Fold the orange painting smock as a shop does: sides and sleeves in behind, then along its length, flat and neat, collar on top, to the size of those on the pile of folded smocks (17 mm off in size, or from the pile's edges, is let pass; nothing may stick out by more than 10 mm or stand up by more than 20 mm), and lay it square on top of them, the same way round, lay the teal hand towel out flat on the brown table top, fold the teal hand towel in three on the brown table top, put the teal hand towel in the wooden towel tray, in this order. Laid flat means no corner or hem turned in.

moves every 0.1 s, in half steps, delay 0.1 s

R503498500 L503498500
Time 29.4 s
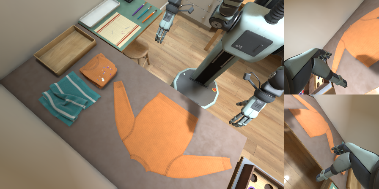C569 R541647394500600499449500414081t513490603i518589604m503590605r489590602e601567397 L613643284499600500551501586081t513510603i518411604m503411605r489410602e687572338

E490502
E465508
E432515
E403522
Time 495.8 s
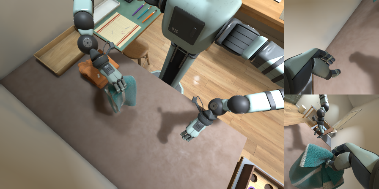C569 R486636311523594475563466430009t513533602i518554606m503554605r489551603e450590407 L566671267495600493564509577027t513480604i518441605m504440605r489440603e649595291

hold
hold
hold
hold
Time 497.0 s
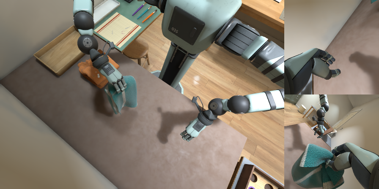C569 R486636311523594475563466430009t513533602i518554606m503554605r489551603e450590407 L566671267495600493564509577027t513480604i518441605m504440605r489440603e649595291

hold
hold
R497496506
R493492507500502500500
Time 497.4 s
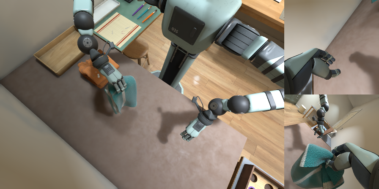C569 R485636311523594475563466430009t513533602i518554606m503554605r489551603e450590407 L566671267495600493564509577027t513480604i518441605m504440605r489440603e649595291

R487488510500504500500
R483486514499506499500e497508514
R476482519499508499500
R471478522499510499500
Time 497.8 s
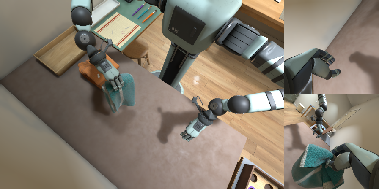C569 R482633313522594474560465428009t513533602i518554606m503554605r489551603e449590409 L566671267495600493564509577027t513480604i518441605m504440605r489440603e649595291

R465474525499512499500
R461470529499512501500
R457470531499514501500
R454472533499516499500
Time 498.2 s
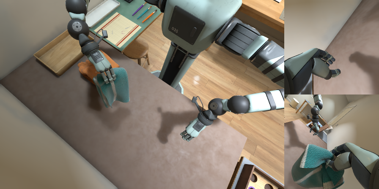C569 R474628318520594471554465423009t513533602i518554606m503554605r489551603e449589417 L566671267495600493564509577027t513480604i518441605m504440605r489440603e648595290

R453478535499516499500
R450484535500518500500
R450488535500518500500
R450492535499518499500
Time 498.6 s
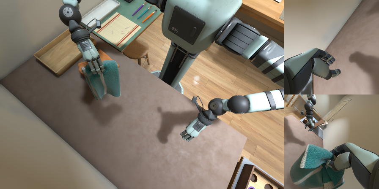C569 R463624325516593468543464417009t512533602i518554606m503554605r489551603e450589427 L566671267495600493564509577027t513480604i518441605m504440605r489440603e648595290

R450494538499520499500
R450494538499520501500
R450494538499520501500
R451494536500522500500
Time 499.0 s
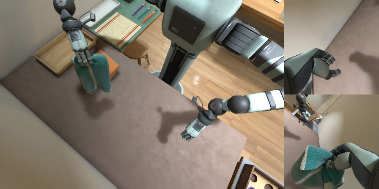C569 R451622334511593465529463412009t511533602i518554606m503554605r489552603e452591439 L566671267495600493564509577027t513480604i518441605m504440605r489440603e648595290

R453494538500522500500
R453494538499520499500
R451496539499520499500
R451496539499522501500t505522490
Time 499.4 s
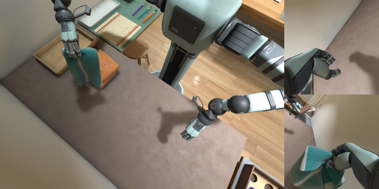C569 R441622342507593464516463409009t511533602i518554605m503554605r489552603e454592444 L566671267495600493564509577027t513480604i518441605m504440605r489440603e648595290

R453496538499522501500
R454496536500520500500
R453496538500520500500r500496499
R451496539500520500500
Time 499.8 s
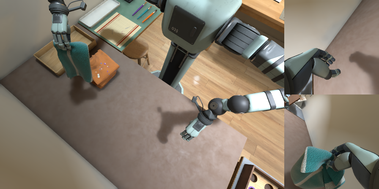C569 R430621350501593463502463407008t510533603i519553605m503554605r489552603e456594450 L566671268495600493564509577027t513480604i518441605m504440605r489440603e648595290

R454496539499520501500m500491497
R454496539499520501500i498484494
R454496539500518500500r501494498
R453498538500518500500i499484494
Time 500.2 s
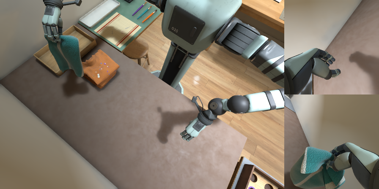C569 R419621359495593463488462408008t509533603i518553605m503554605r489552603e458597455 L566671268495600493564509577027t513480604i518441605m504440605r489440603e648595290

R453500538500520500500r501494498
R454502539500518500500
R456504541499518501500t506523489r501494498
R456506541499518501500i498484494
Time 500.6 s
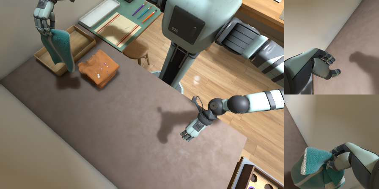C569 R408622367490593464476463411008t509532603i519552605m503554605r489551603e460598457 L566671267495600493564509577027t513480604i518441605m504440605r489440603e648595290

R454506539500518500500
R456508538500518500500
R457512539500516500500t507524489
R457514539500516500500
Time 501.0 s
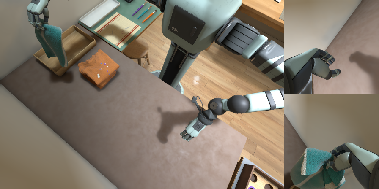C569 R397625377485593466463463415008t508532603i518552605m503554605r489551603e461599459 L566671268495600493564509577027t513480604i518441605m504440605r489440603e648595290

R457516539499516501500
R457518539499516501500m501491497
R458520538500516500500
R460522536500514500500i499484494
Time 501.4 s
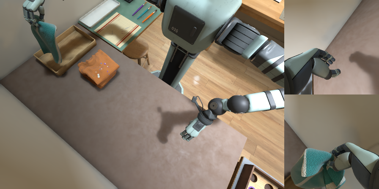C569 R387629386481593467453462420008t508532603i518552605m503553605r489551603e461600459 L566671268495600493564509577027t513480604i518441605m504440605r489440603e648595290

R461526535500512500500
R465530533500510500500
R469536529500510503500
R475542523500508503500
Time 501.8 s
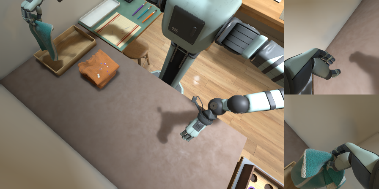C569 R379636393479593469447462424008t507532603i517551605m503553605r489551603e461601459 L566671268495600493564509577027t513480604i518441605m504440605r489440603e648595290

R481540520500506500500
R486536514500504500500
R490528510
R495522509
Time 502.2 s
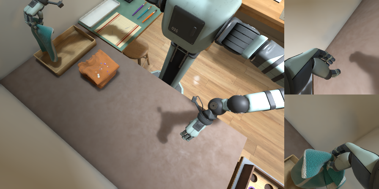C569 R375645397478593470445463425008t507532603i517551605m503553605r489551603e460601458 L566671268495600493564509577027t513480604i518441605m504440605r489440603e648595290

R497514506499502501500
R500508503
R501502501
hold
